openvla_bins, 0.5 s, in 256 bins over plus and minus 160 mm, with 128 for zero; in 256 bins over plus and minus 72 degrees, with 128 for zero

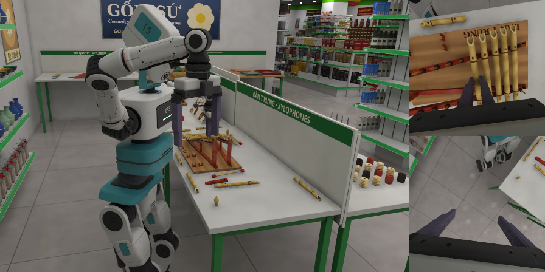R -20 0 926, -2 95 32, 73 -21 65, 128. L 26 3 2019, -3 94 34, -27 -33 90, 17. Base. Camera 739, 2 -95 -31

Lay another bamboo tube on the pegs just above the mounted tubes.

128 128 128 128 128 128 255 128 128 128 128 128 128 63 128 128 128
